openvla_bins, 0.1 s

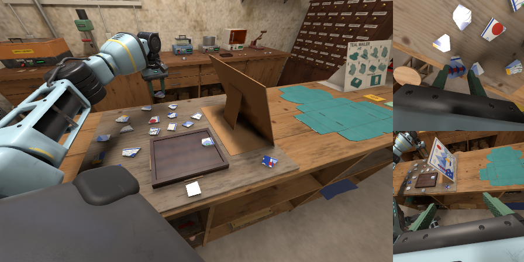R 518 -37 -2, -35 4 94, 89 -30 35, 110. L -193 -194 658, -2 74 67, -84 35 -41, 44. Base. Head 38 41. Camera 388, 0 -75 -66

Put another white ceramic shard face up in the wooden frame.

128 128 128 128 128 128 255 128 128 128 128 128 128 78 127 128 129 128 128
